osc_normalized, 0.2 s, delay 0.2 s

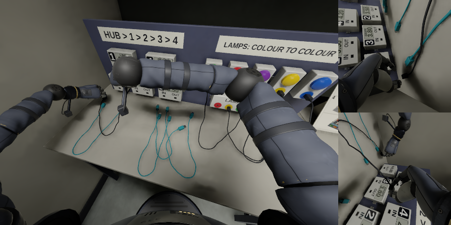R 546 165 1039, 72 -20 -67, 26 97 0, 5, tips 16 32 124, 18 58 126, 7 45 63, -10 42 56, -22 42 51. L 678 424 865, 73 10 -67, -14 99 0, 18, tips 15 -24 124, 15 -70 125, 6 -43 74, -10 -40 66, -22 -40 59. Base. Head 0 48. Camera 129 1 1320, 67 0 -74, 0 -100 0

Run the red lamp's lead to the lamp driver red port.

[0.002, -0.059, -0.005, 0.000, 0.000, 0.000, 1.00, 0.000, 0.000, 0.000, 0.000, 0.000, 0.000, 0.000, 0.000, 0.000, 0.000, 0.000, 0.000, 0.000, 0.000, 0.000, 0.000, 0.000, 0.000, 0.000, 0.000, 0.000, 0.62, 0.000, 0.000, 0.000, 0.000, 0.000, 0.000, 0.000, 0.000, 0.000, 0.000, 0.000, 0.000, 0.000, 0.000, 0.000, 0.000, 0.000, 0.000, 0.000, 0.000]
